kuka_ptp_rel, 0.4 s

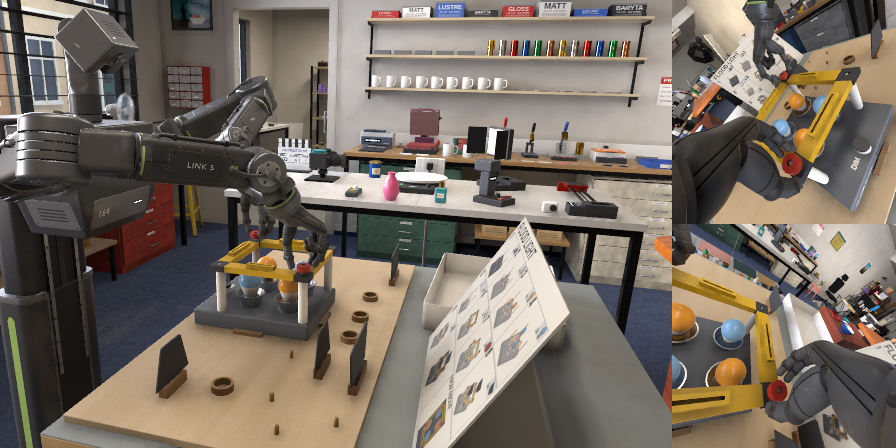R joints 108 39 -111 88 108 -46 -6, 590 -119 167, -2 -3 -100, 64 77 -3, 33, tips 13 17 104, 20 62 105, 5 62 105, -8 34 54, -18 34 48. L joints 124 37 -119 133 67 -54 80, 424 55 167, -2 0 -100, -90 43 2, 33, tips 12 -17 104, 20 -62 105, 5 -63 105, -8 -33 54, -18 -33 49. Torso joints 735. Base. Camera 859 -964 476, -23 94 -26, 97 25 3

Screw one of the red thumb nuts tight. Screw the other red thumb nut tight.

R: PTP_REL {A1 -6.47, A2 -8.52, A3 7.56, A4 -20.10, A5 14.70, A6 -23.12, A7 -43.18}
R: GRIP(33.3)
R: SET_little({little_x 0.4, little_y -0.4, little_z 1.5})
L: PTP_REL {A1 8.31, A2 -20.06, A3 -5.14, A4 -8.08, A5 19.82, A6 -12.98, A7 39.68}
L: GRIP(33.3)
L: SET_ring({ring_x 0.0, ring_y 0.1, ring_z 1.0})
SET_torso({t1 -1.1})
